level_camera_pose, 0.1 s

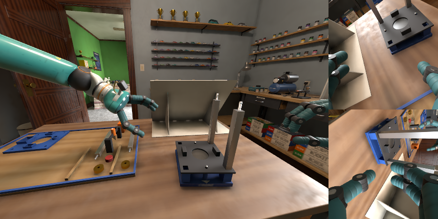R 312 127 229, -75 59 30, -55 -81 22, 22, tips 0 -20 146, 12 19 146, -12 19 146. L -59 143 356, 82 57 4, -27 45 -85, 106, tips 0 62 146, 12 -61 146, -12 -61 147. Base. Head 19 17. Camera 286, 0 30 96, 100 0 0
R578532307425559530445419522022t500500500i500500500m500500500 L485536339582557504473545415106t500500500i500500500m500500500 B500500500 E500500

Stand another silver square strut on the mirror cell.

Rt500500499 L474537340570572503455547424106
